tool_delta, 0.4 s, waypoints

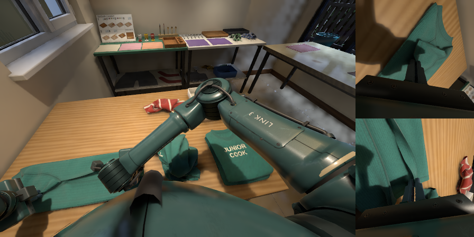R -166 483 229, -10 83 56, -13 -56 81, 5. L -471 479 109, -32 87 37, -55 -49 67, 3. Base. Head -10 46. Camera 1311, 0 72 69, 100 0 0

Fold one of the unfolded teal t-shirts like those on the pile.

R500501498500500500516 L500501499500500500517 B500500500
